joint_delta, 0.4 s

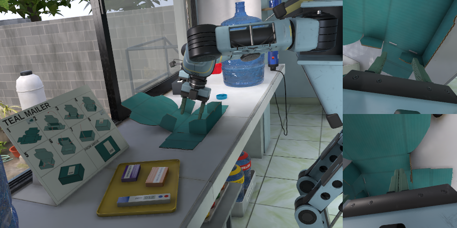R joints 90 15 -63 71 55 -86 44, 634 -80 112, 23 11 -97, 8 -99 -10, 0. L joints 118 28 -113 103 70 -66 -5, 527 123 91, 29 3 -96, -96 -5 -29, 65. Torso joints 425. Base. Camera 62 1327 524, 40 -86 -31, -92 -38 -11

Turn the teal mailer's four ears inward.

R539455486365452551437505 L491501492502486508507502 B500500500
